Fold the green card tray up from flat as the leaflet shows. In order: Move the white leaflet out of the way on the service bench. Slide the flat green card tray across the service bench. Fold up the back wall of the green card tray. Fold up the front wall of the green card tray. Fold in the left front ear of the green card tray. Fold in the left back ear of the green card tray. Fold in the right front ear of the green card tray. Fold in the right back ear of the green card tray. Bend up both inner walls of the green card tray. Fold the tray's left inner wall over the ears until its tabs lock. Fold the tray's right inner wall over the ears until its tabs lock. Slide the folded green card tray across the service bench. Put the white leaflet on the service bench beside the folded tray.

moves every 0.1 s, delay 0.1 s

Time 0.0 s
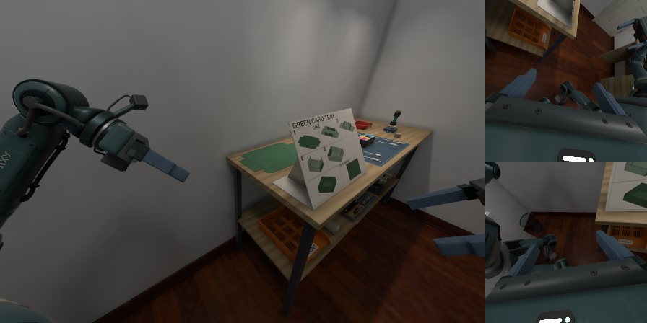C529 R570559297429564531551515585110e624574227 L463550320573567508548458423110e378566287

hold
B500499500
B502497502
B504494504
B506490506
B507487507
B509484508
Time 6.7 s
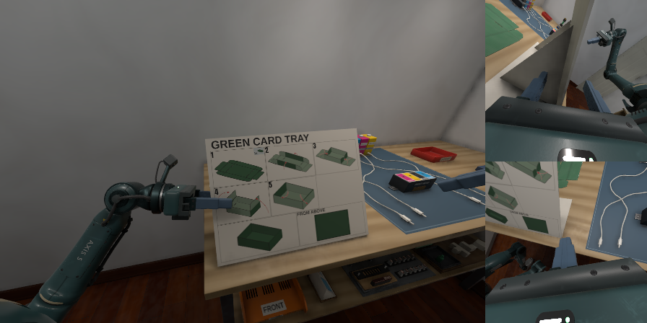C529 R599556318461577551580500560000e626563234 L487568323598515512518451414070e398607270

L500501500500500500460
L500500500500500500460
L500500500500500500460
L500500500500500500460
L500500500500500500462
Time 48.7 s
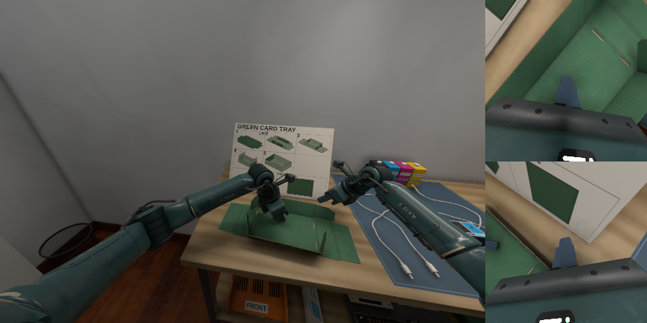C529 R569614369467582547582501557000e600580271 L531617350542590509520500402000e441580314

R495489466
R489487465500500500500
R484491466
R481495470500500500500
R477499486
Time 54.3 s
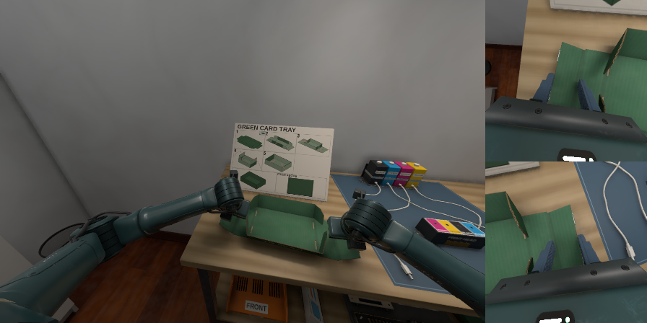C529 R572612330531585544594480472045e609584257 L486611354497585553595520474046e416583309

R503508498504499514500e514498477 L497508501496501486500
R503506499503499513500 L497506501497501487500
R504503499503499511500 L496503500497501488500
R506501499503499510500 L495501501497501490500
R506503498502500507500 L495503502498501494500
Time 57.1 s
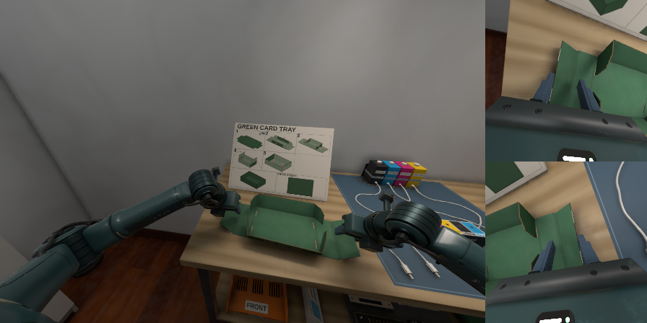C529 R571609330499585553595518473044e617581244 L486609354529585544595482473045e404584302

R471474508502500510500 L529474492498500491500
R469479508502500508500 L531478491498500492500
R467485509502499505500 L533485491499500494500
R466492509501499503500 L533492491499500497500
R468498509 L532499491
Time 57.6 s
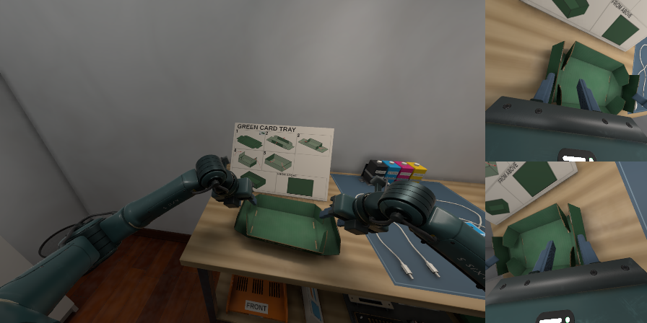C529 R557597334487582556591532475044e612582254 L501596350541582540591467474045e414584307

R476503507 L524503493
R503506499500500498500 L497506501501500502500
R532508491499500495500 L468508509502500505500
R547511487497500492500 L453511513502500508500
R546510488497500490500 L454510513503500510500
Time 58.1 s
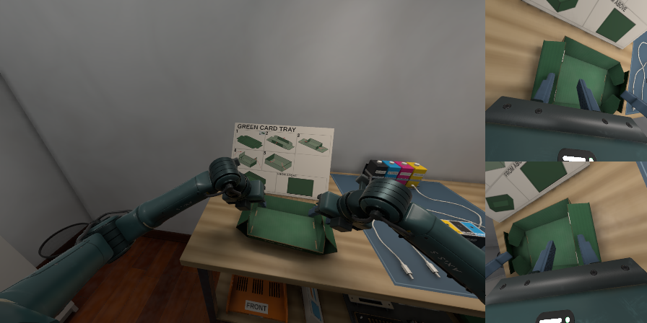C529 R553599334488582556592530475044e609583256 L504598349538583541592470474044e417584308

R531491492497501488500 L469491509503500512500
R514471496496499487540 L485471504503500513497
R501473500497492490540 L491473502502500509500
R496488502497485494540 L489489502501500504500
R494497503497482497540 L487497502501500502500
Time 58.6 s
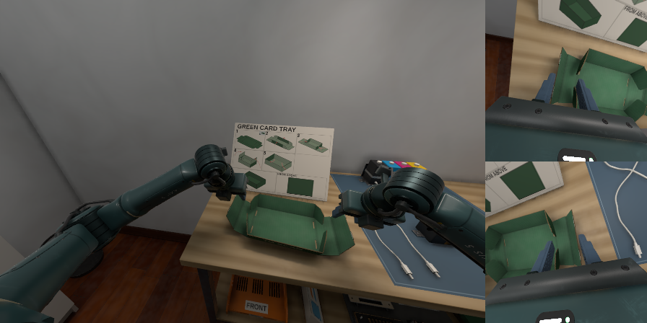C529 R567593331503586551597510478052e614576255 L490592353522586545596490473041e411577310

R494498503498481497540 L487498502
R494498503498480497533 L488498502500500502500
R494499503497480497500 L487499502
R494500503497481497500 L487499503501500501500
R493500503498481497500 L487500502501500501500
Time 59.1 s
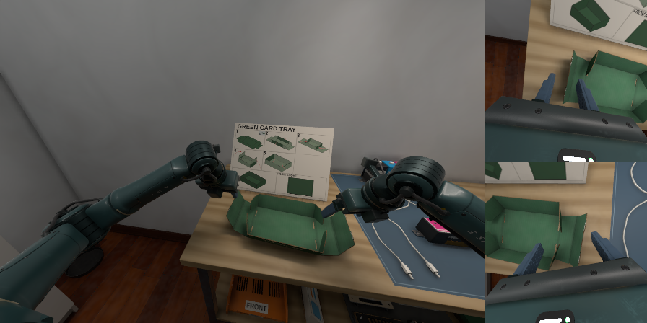C529 R564592332491589545599504513097e614573257 L483591354520587546596493473041e407575308

R494501502498481497500 L488502502500500502500
R495503502498481497500 L488504502500500502500
R495504502497481497500 L489506502
R495504502497481497500 L492508501501500501500
R495505502498481497500 L495511500501500502500
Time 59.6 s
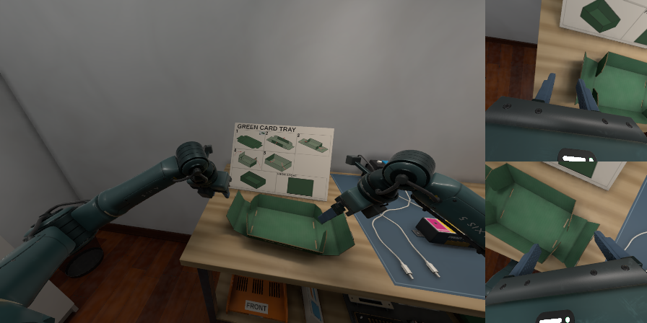C529 R561593334481591536589500546103e613572260 L476592355518587547596495472041e402575306

R496506501498481497500 L498512500500500502500
R496505501498481497500 L499510500
R497505501497481497500 L500508500500500501500
R497506501497481497500 L501507500
R497506501498480497500 L501506500
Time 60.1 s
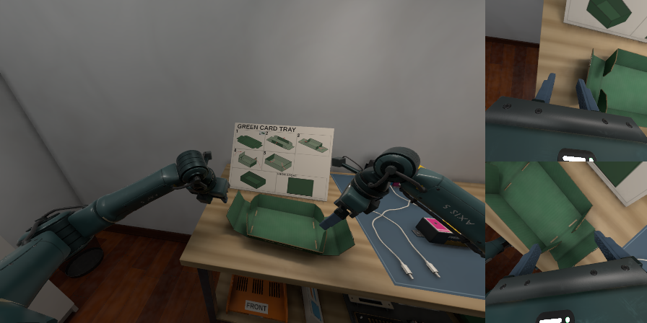C529 R558596334475594524567498574103e611571263 L475597355515587547596498472041e400576304

R496505501498480497500 L500506500500500501500
R497506501498481497500 L500506500
R497506501497481497500 L501507500
R497505501498482497500 L501506500501500501500
R498503501499489498500 L500504500
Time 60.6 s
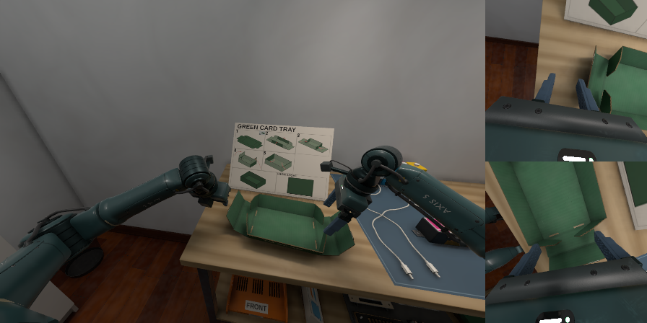C529 R557599335474596511536500593103e607570268 L475601355514587548596499472041e401577304

L500501499500500500500
hold
hold
R501506500
R501511500500500500478
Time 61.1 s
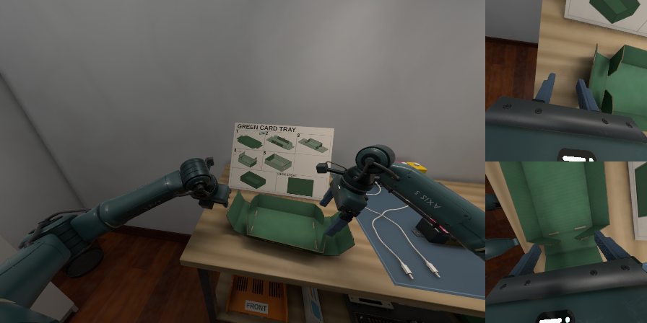C529 R556600335475596507527500596103e606569270 L475602355514587548596500472041e401578304

R498511500
R495507501500500499466
R493505502
R493505503500500500471 L501501500
R493507502 L505503499
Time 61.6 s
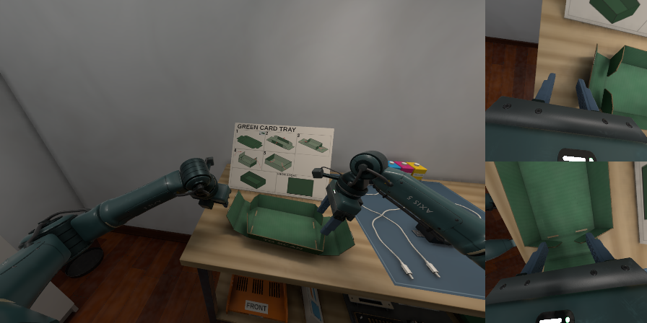C529 R554604336475597507527500596069e605571270 L475602355514587548596500472041e401578304

R493509502500500500477 L511504497
R496511501 L518498495
R499512501 L523492494
L526490493
L525492494
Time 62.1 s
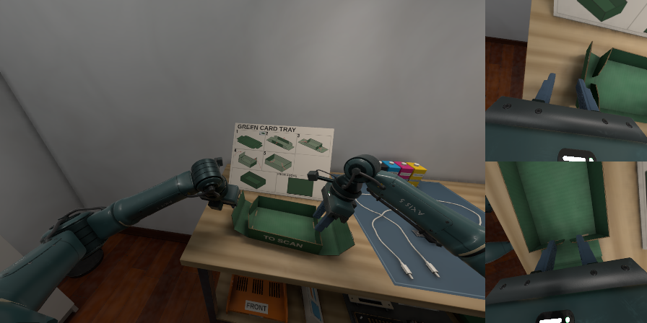C529 R552607337475596508527499596039e604572271 L484600353514587548596500472041e407579307

L524493494
R501508499 L525496494
L527500493e523497509
L528504493e520493509
L526509494e518494507
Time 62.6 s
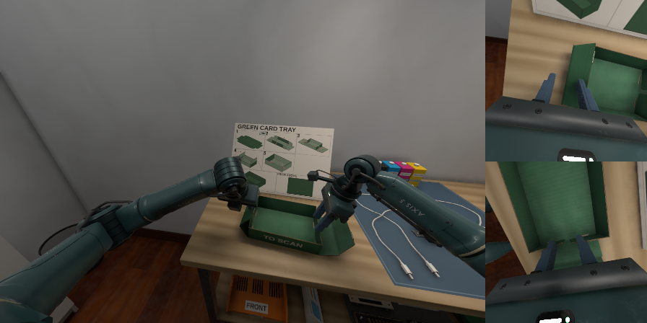C529 R552607337475596508527499596039e604573271 L497598349514587548596500473041e419578312

L521513495
L514517497
L509520498
L504522500
R501508500 L500524501499500501491
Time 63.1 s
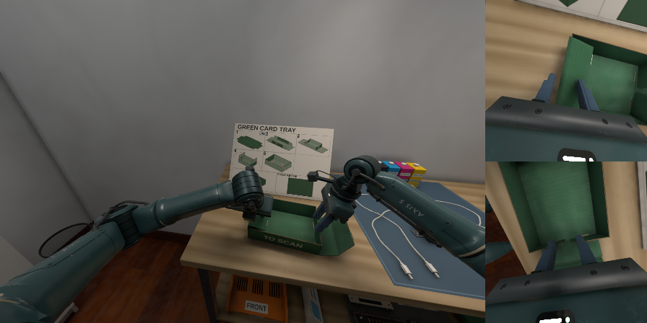C529 R552607337475596508527499596038e604573271 L506605346514586549596499472041e426579314

L499524501
L500519501500500500479
L500512501
L498505501500500500476
L497501501
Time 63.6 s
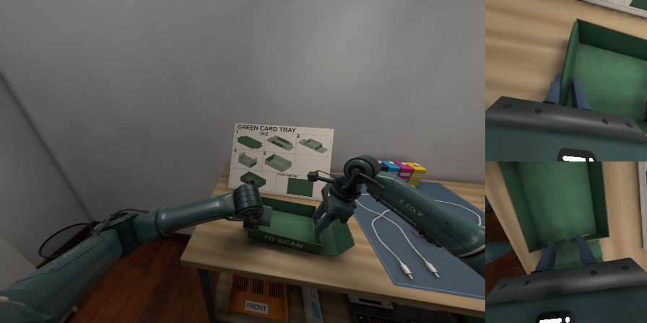C529 R552607337475596508527499596038e604573271 L505614347514586548596500473018e425583311

L498499501
L500498501
L499497501
L499497501
hold
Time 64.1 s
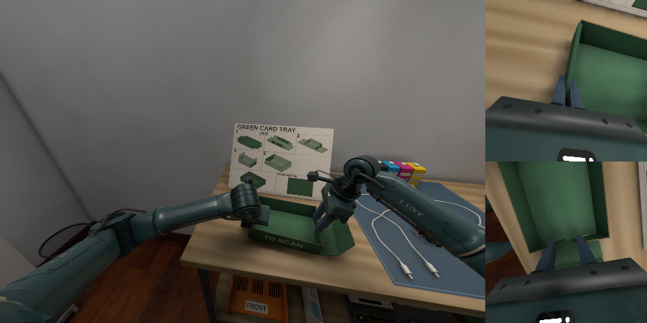C529 R552607337474596508526499596038e604573271 L504614347514586548596500472006e424583311

hold
hold
R494492505500500502497 L499499501500500500509
R485479511501500505500
R473479518502500506500
R465488521502501506497
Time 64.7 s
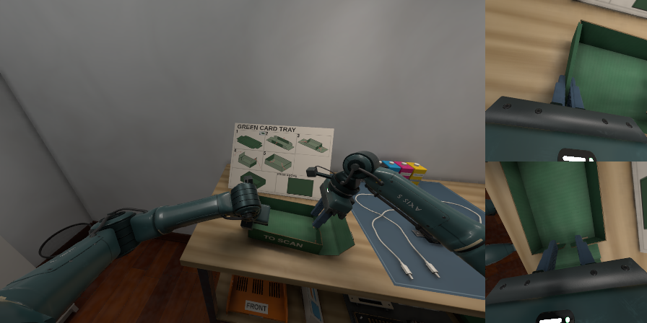C529 R549603338471595508527500596035e602571273 L504613347513587548596500473006e424583311

R460496523502501507500
R460497524502500507497
R461498523502500506500
R460498522502500506497
R460498522503500507500
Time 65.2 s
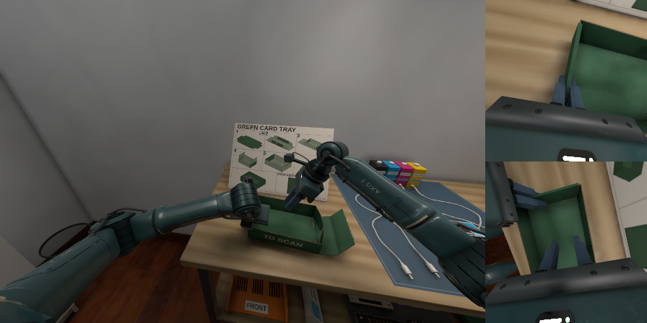C529 R529600351460591511527501596029e589570284 L504613347513586548596500472006e424583311

R461499522503500507497
R463509519502501506500
R468518515502501506497
R481521509
R494518503501500502497
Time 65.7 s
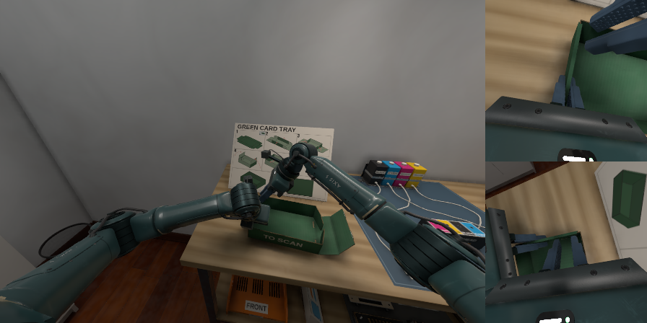C529 R509603361450586514528500596020e574571290 L504613347513586548596500472006e424583311

R500514500
R501515500500500499497
R501516500
L501498500499500500509
hold
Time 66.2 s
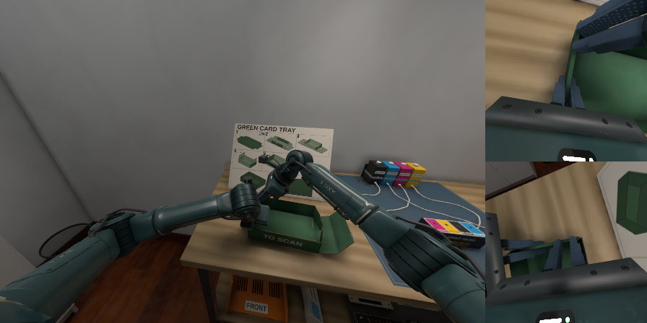C529 R507606362448584515527500596016e572573290 L504614347513586549596500473007e423583311

R501512501
R501505501
R503496500500502498526
R511485497500508499500e512501496
R521475493500514499500
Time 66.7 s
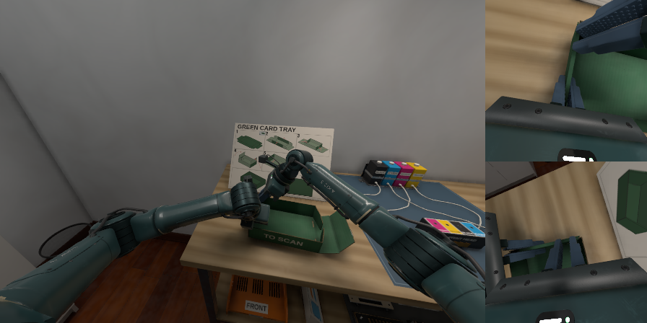C529 R508606362449584515528500596018e573573290 L504613347514587547596500473007e424582311

R530478488500518499500
R534484486500519500500
R536491484499518500500
R536492484499518500500
R535494483499518500500
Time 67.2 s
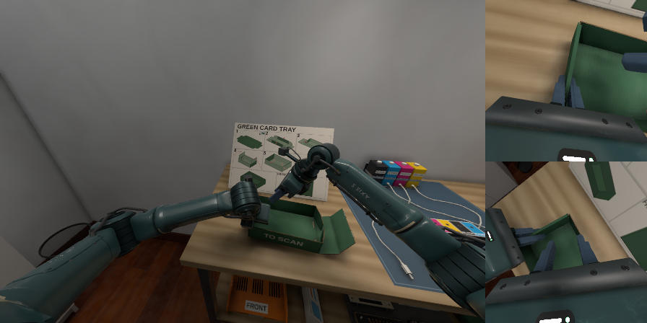C529 R523596356456585529556500583042e588574282 L504613347514587548596500473007e424582311

R536493483500518500500
R536493483500518500500
R536494483499518500500
R535496483499518500500
R535497483499518499500
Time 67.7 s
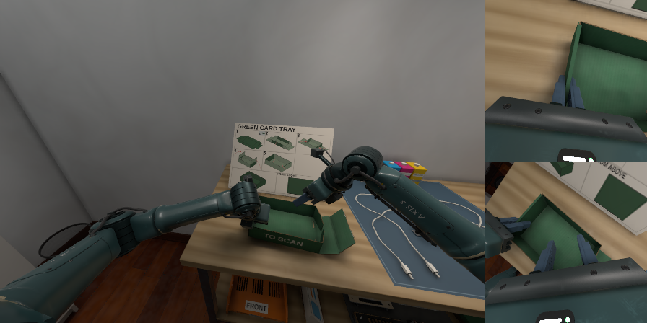C529 R542592346468585542580501560042e603574270 L504613347514587548596500473007e424582311

R535498482499518499500
R536499481499519500500
R535500481500518500500
R535500481500518500500
R535500481499518500500
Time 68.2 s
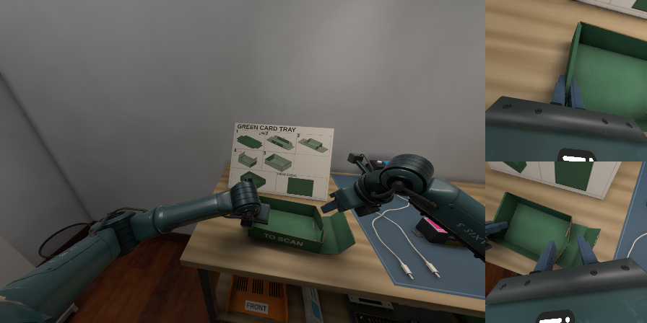C529 R563591336486586550596500527042e616573254 L504613347514587548596500473007e424582311

R535501481499518500500
R535503481499518500500
R533507481499518500500
R524517486500518499500
R514528492500518499500
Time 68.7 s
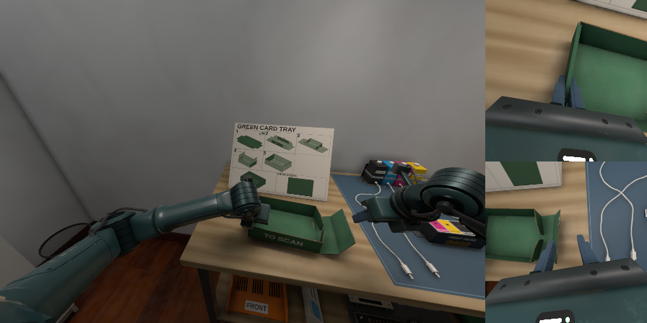C529 R581593326503586551600501493042e622571241 L504613347514587548596500473007e424582311

R505531497499516500500
R500525500499512500500
R499515501
R499505501500502500500
hold
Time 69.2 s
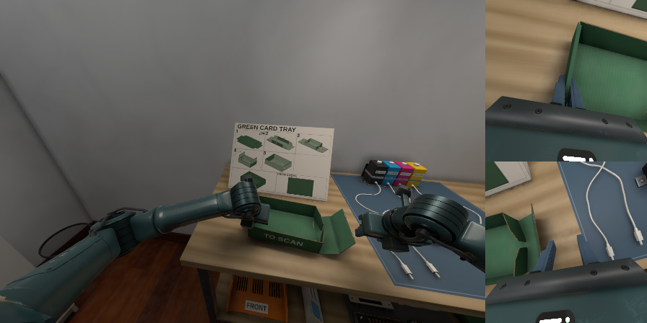C529 R583605324514587548596500473042e620575241 L504613347514587548596500473007e424582311

hold
R494499503 L500500500500500500490
R487498506
R480494507
R476490508
